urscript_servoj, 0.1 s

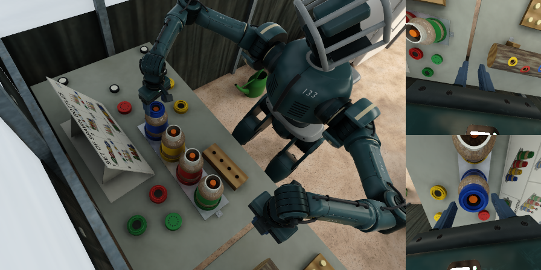R joints 112 49 -110 90 104 -88 114, 500 -278 186, -1 0 -100, 97 25 -1, 76. L joints 108 45 -88 81 101 -107 38, 509 276 282, 0 0 -100, 0 100 0, 23. Torso joints 352. Base. Camera 798 262 996, -39 -36 -85, -80 59 12
servoj([1.9544, 0.8489, -1.9116, 1.5736, 1.8238, -1.5353, 1.9967]) # right
rq_move(79) # right
servoj([1.8852, 0.7896, -1.5291, 1.4153, 1.7541, -1.8651, 0.6614]) # left
rq_move(202) # left
set_torso([0.352])
set_base([0.000, 0.000, 0.0000])

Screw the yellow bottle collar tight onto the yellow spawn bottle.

servoj([1.9930, 0.8742, -1.8931, 1.6190, 1.8410, -1.5822, 2.0206]) # right
rq_move(67) # right
servoj([1.8851, 0.7896, -1.5291, 1.4162, 1.7540, -1.8648, 0.6622]) # left
set_base([0.000, 0.000, 0.0001])
